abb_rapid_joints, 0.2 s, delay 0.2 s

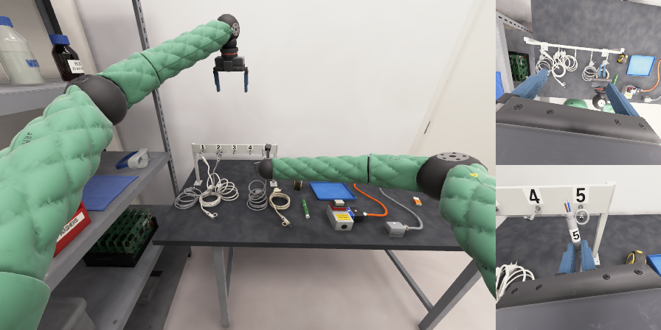R joints 93 20 -106 87 18 -56 -97, 1023 56 180, 92 11 -36, 20 -96 19, 12. L joints 109 24 -82 55 89 -103 31, 1010 213 535, 20 0 -98, 0 -100 0, 110. Torso joints 631. Camera 158 15 619, 88 13 -46, 15 -99 0
T_ROB_R: MoveAbsJ [92.8,20.2,-106.3,87.3,18.3,-56.4,-97.1], vmax, fine, tool0;
T_ROB_R: g_MoveTo 11.6;
T_ROB_L: MoveAbsJ [109.2,24.3,-81.7,55.3,88.8,-103.1,31.2], vmax, fine, tool0;
T_ROB_L: g_MoveTo 110.0;
Set_torso [630.7];

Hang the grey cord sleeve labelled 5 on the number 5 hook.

T_ROB_R: MoveAbsJ [91.7,19.2,-106.3,84.6,16.4,-55.0,-96.4], vmax, fine, tool0;
T_ROB_R: g_MoveTo 0.5;
